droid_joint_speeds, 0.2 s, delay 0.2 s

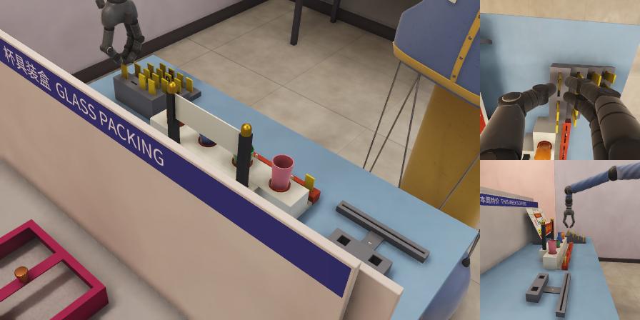R joints 113 54 -131 79 -71 16 -81, 820 -612 153, 0 -1 -100, -97 -26 1, 12, tips 0 -18 177, 15 17 178, -15 17 178. Torso joints 694. Base. Camera 1329 681 942, -45 -61 -65, -83 56 6

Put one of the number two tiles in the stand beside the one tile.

[-0.08, 0.00, 0.01, -0.01, 0.06, -0.03, 0.01, 0.97, 0.000, 0.021, 0.000, 0.000, -0.024, 0.000, 0.000, -0.019, 0.000, 0.001, 0.000, 0.000, 0.00]
